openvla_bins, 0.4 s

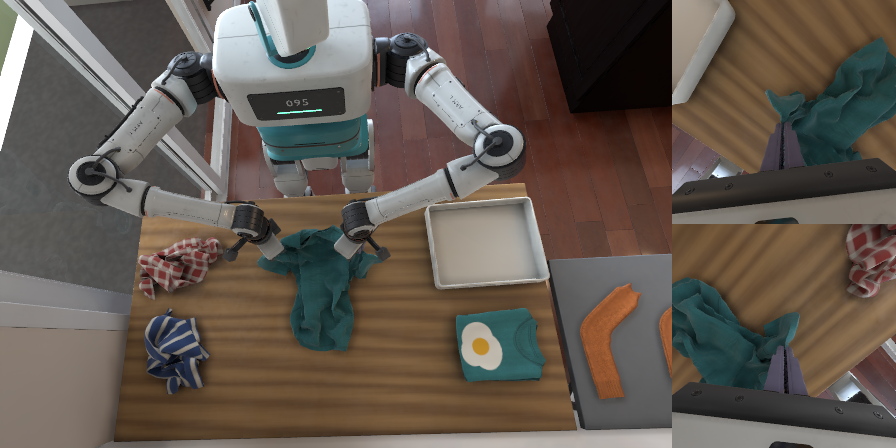R -173 70 1036, 7 30 95, -62 -73 28, 3. L 63 67 1019, 7 30 95, -65 74 -19, 3. Base. Camera 1899, -7 -30 -95

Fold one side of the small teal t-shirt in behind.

122 135 78 120 137 151 5 132 132 79 116 117 99 0 128 128 128
